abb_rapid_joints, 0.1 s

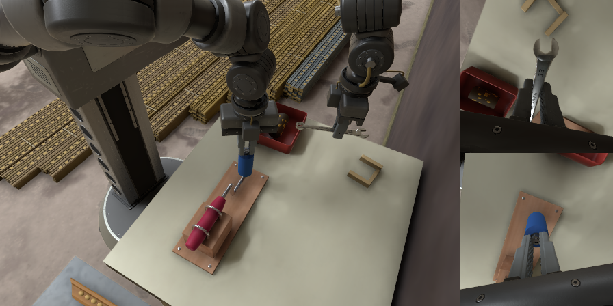R joints 118 -8 -121 102 -51 20 -116, 447 25 130, 0 0 -100, 71 71 0, 11. L joints 109 19 -115 87 -72 19 6, 581 187 151, 0 0 -100, 50 -87 0, 12. Torso joints 714. Base. Camera 704 -338 682, -40 47 -79, 77 64 0
T_ROB_R: MoveAbsJ [117.7,-8.3,-120.7,101.7,-51.1,20.3,-115.6], vmax, fine, tool0;
T_ROB_R: g_MoveTo 11.2;
T_ROB_L: MoveAbsJ [109.4,19.5,-115.5,86.8,-72.0,19.3,6.3], vmax, fine, tool0;
T_ROB_L: g_MoveTo 12.2;
Set_torso [714.3];
Set_base [0.0,0.0,0.0];

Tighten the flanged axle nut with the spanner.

T_ROB_R: MoveAbsJ [114.6,-6.5,-116.3,101.6,-56.5,18.1,-84.3], vmax, fine, tool0;
T_ROB_R: g_MoveTo 0.1;
T_ROB_L: g_MoveTo 0.0;
Set_base [0.1,0.0,0.0];
